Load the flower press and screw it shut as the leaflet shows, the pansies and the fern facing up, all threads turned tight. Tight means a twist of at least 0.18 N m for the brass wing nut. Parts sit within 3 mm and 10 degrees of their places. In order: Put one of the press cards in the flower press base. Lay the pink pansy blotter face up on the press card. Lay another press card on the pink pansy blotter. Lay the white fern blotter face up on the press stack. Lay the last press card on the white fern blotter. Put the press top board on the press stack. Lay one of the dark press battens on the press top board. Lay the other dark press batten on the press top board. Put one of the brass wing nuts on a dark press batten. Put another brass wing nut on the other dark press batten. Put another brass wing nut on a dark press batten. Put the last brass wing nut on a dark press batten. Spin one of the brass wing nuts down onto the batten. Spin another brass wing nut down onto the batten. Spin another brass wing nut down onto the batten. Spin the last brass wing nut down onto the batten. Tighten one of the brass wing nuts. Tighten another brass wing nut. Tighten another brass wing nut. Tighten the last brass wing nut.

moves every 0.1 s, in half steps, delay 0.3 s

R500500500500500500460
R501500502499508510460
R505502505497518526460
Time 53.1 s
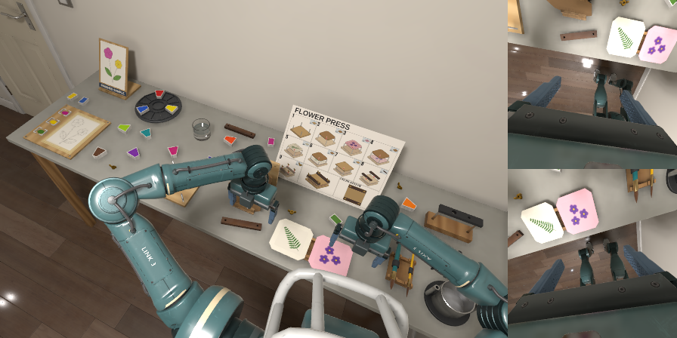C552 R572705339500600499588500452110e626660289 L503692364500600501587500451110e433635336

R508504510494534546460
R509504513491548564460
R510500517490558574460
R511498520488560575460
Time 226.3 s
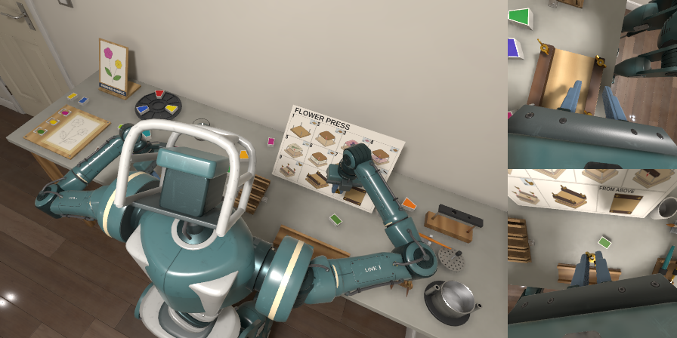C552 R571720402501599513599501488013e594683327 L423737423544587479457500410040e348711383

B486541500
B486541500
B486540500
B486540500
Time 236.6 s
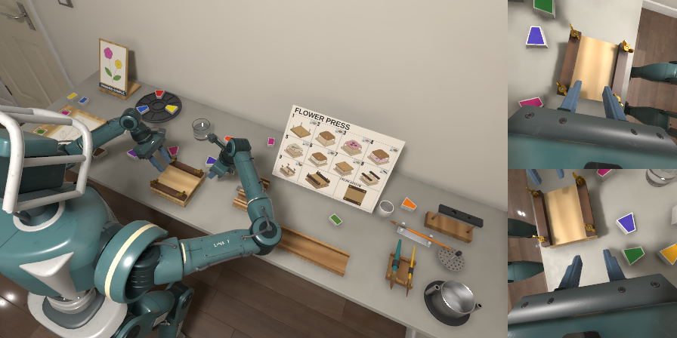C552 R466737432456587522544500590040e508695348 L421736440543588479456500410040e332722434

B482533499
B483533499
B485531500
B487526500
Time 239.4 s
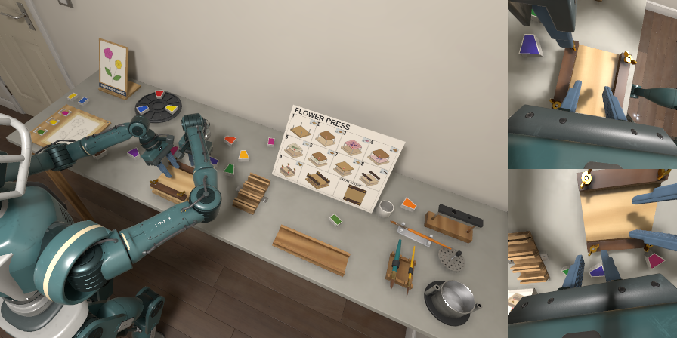C552 R454738440500600500404500527032e470687367 L430741436544587479457500410040e337716430

hold
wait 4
R514510510 L498510499
R526518519 L496524501
R528528520499500498500 L494536500
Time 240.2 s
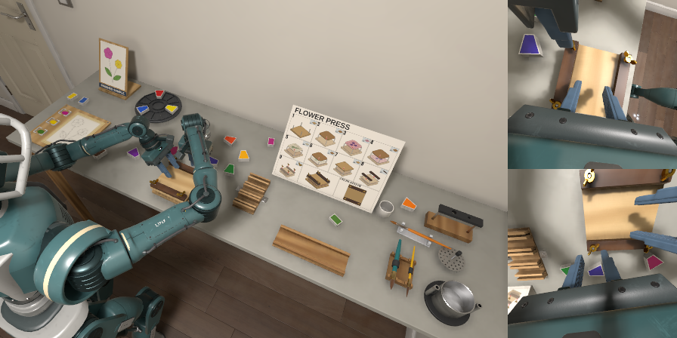C552 R454738440500600500404500527032e470687367 L430741436544587479457500410040e337716430

R523532516 L492538500
R512528509 L494532498
R505520503 L498526499
R500510500 L500520500
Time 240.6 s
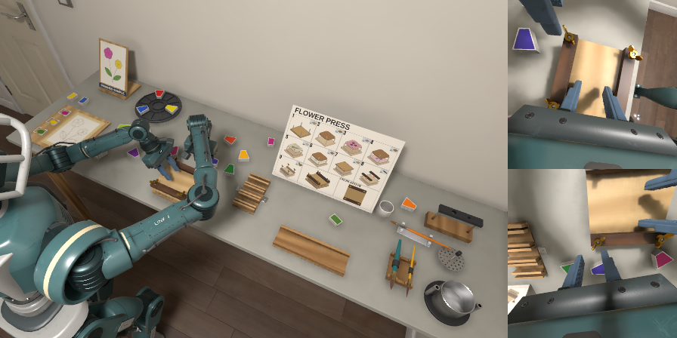C552 R459743444500600499404501527032e468688370 L429747436544587479457500410040e335719429

L500518500
L500520500
hold
hold
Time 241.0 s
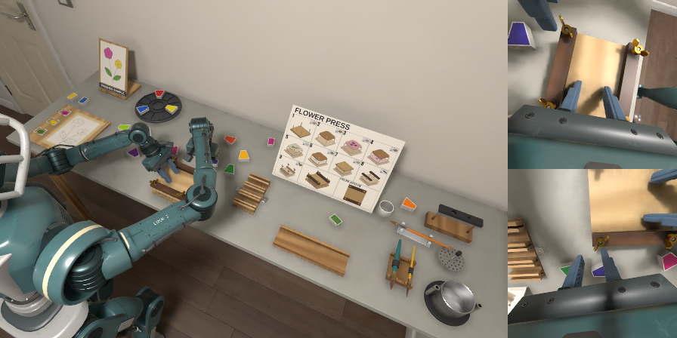C552 R459746444501600499404501527032e467690370 L429749436545587479457501410040e335720428

hold
hold
R503502503
R505502503
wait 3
R513502489
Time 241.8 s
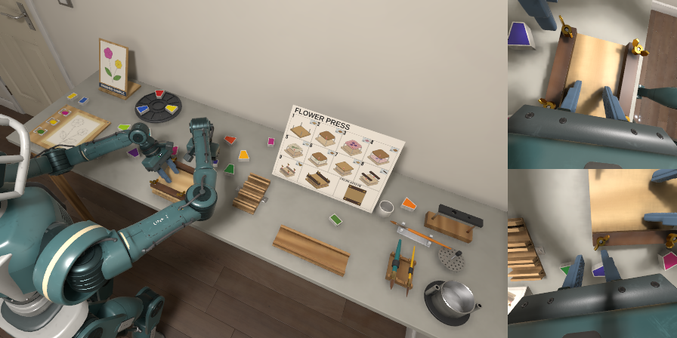C552 R460746444501600499404501527032e467690370 L429749436545587479457501410040e335720428

R526502474e524494473
R520502458
R501502451
R478502457
R466502472
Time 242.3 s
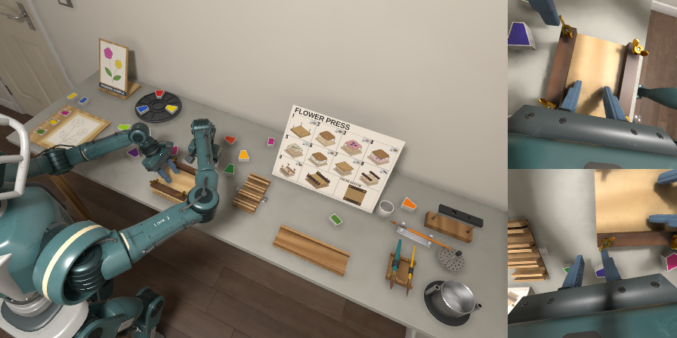C552 R463746440501600500404501527032e471689365 L429749436545587479457500410040e335720428

R461502500
R465504522
R480504542
R499502551
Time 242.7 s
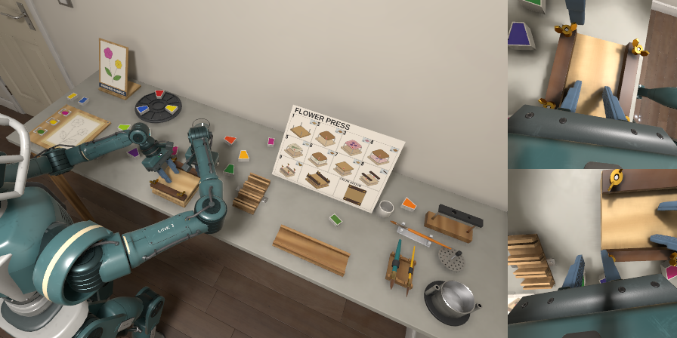C552 R458746433501600500404501528032e474690361 L429749436545587479457500410040e335720428

R522502549
R538502535
R542502505
R538500481
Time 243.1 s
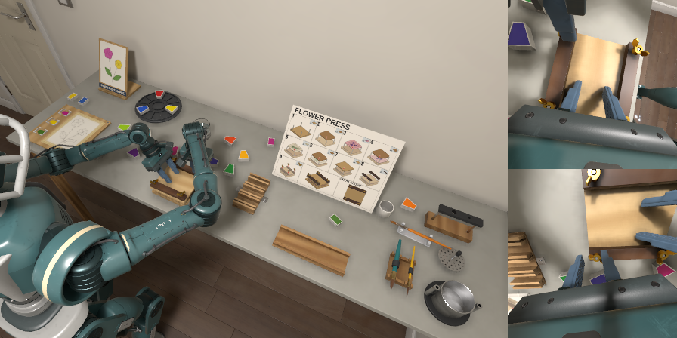C552 R455746441501600499404501527032e468690369 L429749436545587479457501410040e335720428

R525502461
R505502452e535494455
R481502456e526498464
R467502470e514500477
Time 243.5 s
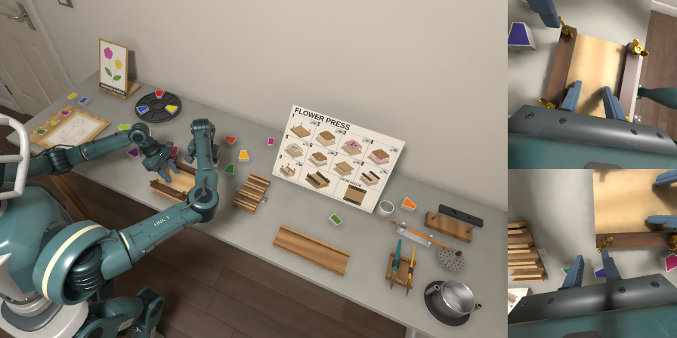C552 R463746441501600499404501527032e471690365 L429749436545587479457500410040e335720428

R460504495
R466504520
R477504539
R496502553
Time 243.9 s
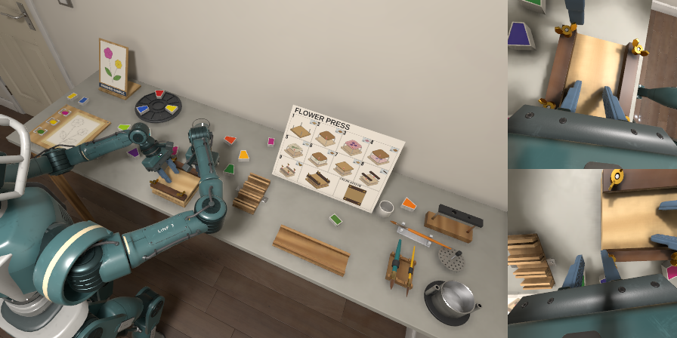C552 R458746433501600500404501528032e474689361 L429749436545587479457501410040e335720428

R518500550
R535500538
R541502509
R539502486
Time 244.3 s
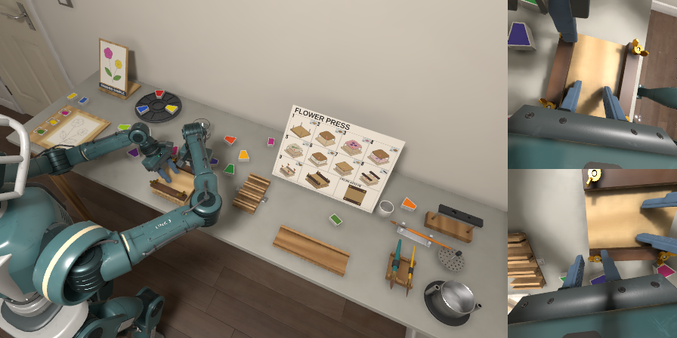C552 R455746441501600499404501527032e468689369 L429749436545587479457501410040e335720428

R527504462
R509504451
R485504455
R470502467
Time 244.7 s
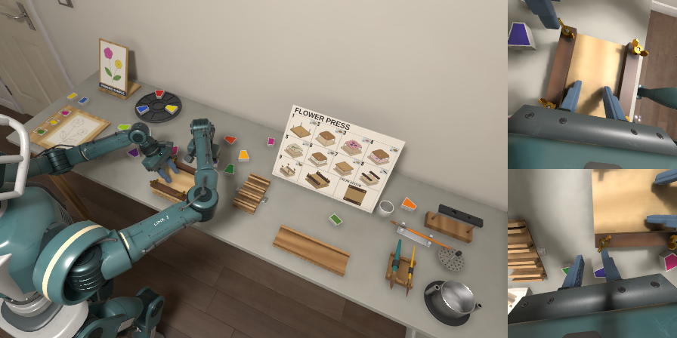C552 R462746441500600500404501527032e471689366 L429749436545587479457501410040e335720428

R460502493
R463504515
R476504537
R493504550
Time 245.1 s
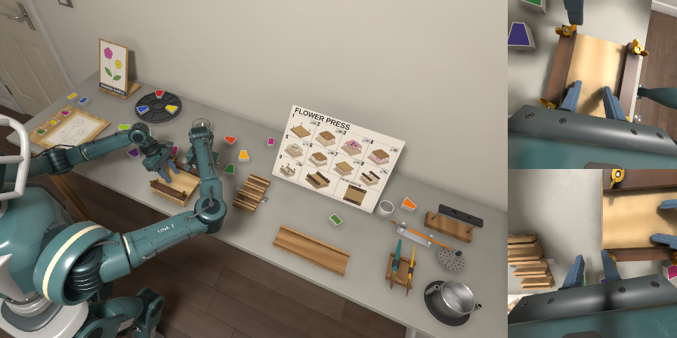C552 R459746433501600500404501528032e474690361 L429749436545587479457501410040e335720428

R516502550
R535502540
R544502514
R540502488e517490484
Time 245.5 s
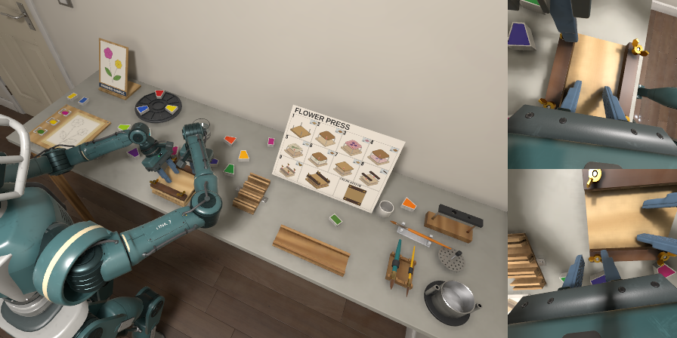C552 R455746440501600499404501527032e468690368 L429749436545587479457501410040e335720428

R530502465
R511502451
R488502453
R471502463
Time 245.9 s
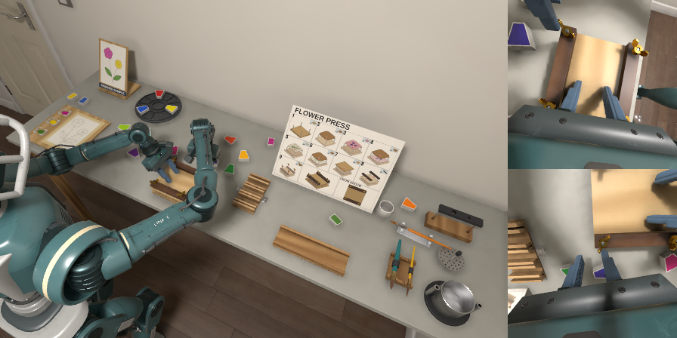C552 R462747441500600499404501527032e470689366 L429749436545587479457501410040e335721428

R461502490
R461502512
R474504536
R490502551
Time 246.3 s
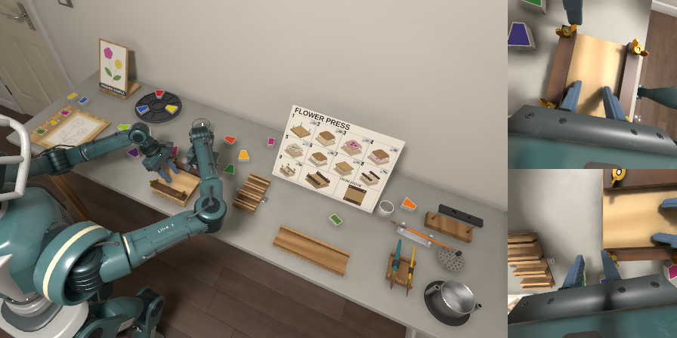C552 R459746433501600500404501528032e474690361 L429749436545587479457501410040e335721428

R513502551499500502500
R530502543
R525502523
hold
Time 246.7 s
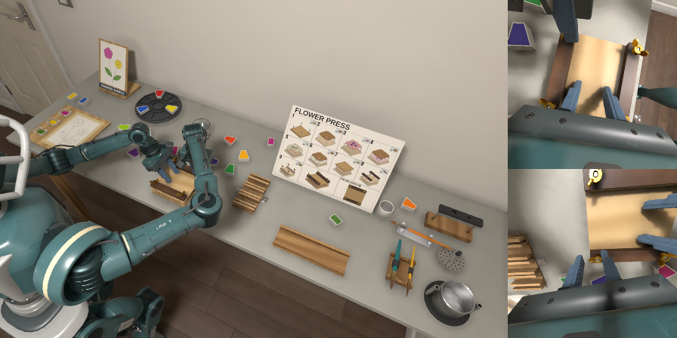C552 R455747440501600499404501527032e469690368 L429749436545587479457501410040e335721428

hold
R504502501
R504500501
R498486499
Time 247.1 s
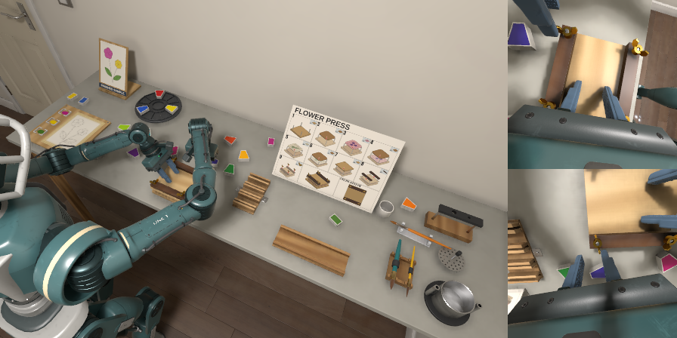C552 R458747444500600499404500527032e467690370 L429749436545587479457501410040e335721428

R492472492
R478474465
R468484435
R461496415e543500439
R457502408e539502438
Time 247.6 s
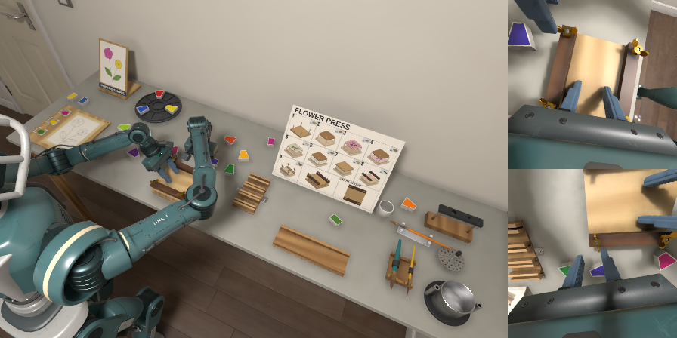C552 R457743443500600499404501528032e469688368 L429749436545587479457501410040e335721428

R461512415e532506444
R469518430e522510456
R482524458e511510474
R493524481
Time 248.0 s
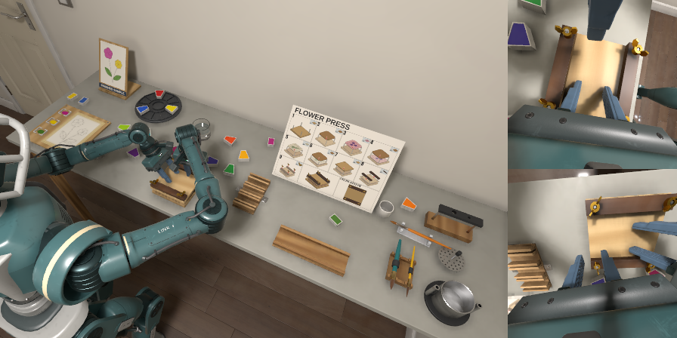C552 R448741425501600500404501527032e477689355 L429749436545587479457501410040e335720428

R499516496
R500508500
hold
hold
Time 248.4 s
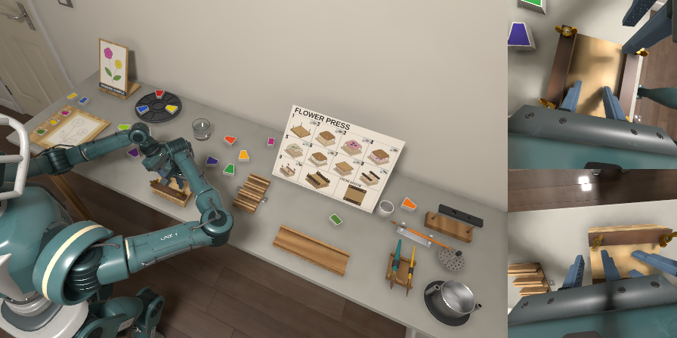C552 R445745417500600499404501528032e479691351 L429749436545587479457501410040e335720428

R519502497
R534502488
R532502473
R516502457
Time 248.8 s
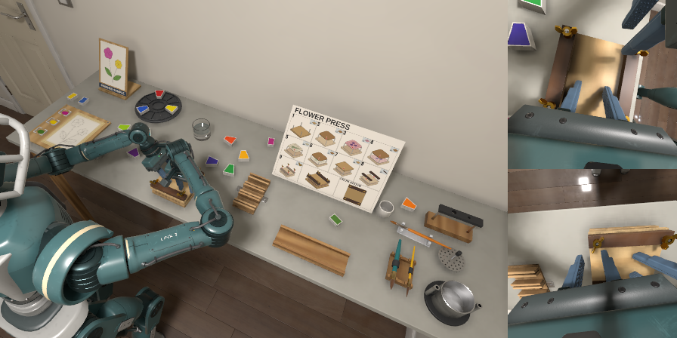C552 R446745417500600499404501527032e479691350 L429749436545587479457501410040e335720428

R495502451
R476502458
R463502482
R459502506
